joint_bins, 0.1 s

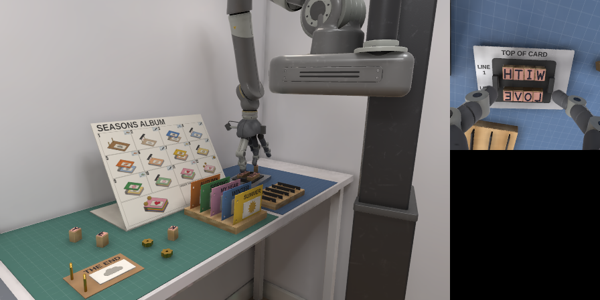R joints 21 56 -18 121 69 16 -16, 382 -268 877, 0 -3 -100, -4 -100 3, 79, tips 0 -52 176, 30 125 157, 0 50 178, -30 125 157. Torso joints 957. Base. Camera -97 837 1176, 46 -87 -20, -88 -47 1

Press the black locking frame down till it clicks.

126 125 126 130 126 130 129 151 128 123 128 128 128 128 128 133 128 128 128 128 128 128 128 128
